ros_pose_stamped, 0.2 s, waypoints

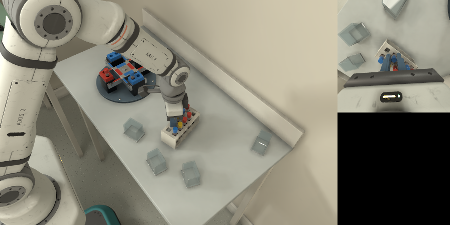R 533 23 83, 0 0 -100, 43 90 0, 17. Base. Camera 230 -432 818, 33 52 -79, 85 -53 1
pose: {position: {x: 0.5329, y: 0.0228, z: 0.0832}, orientation: {x: 0.220, y: 0.975, z: -0.001, w: 0.000}}
gripper: {position: 0.0171}
base: {forward: 0.0000, left: 0.0000, turn_left: 0.000}

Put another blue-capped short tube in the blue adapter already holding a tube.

pose: {position: {x: 0.5333, y: 0.0230, z: 0.0843}, orientation: {x: 0.220, y: 0.975, z: -0.001, w: 0.001}}
gripper: {position: 0.0083}
base: {forward: -0.0001, left: 0.0000, turn_left: 0.000}
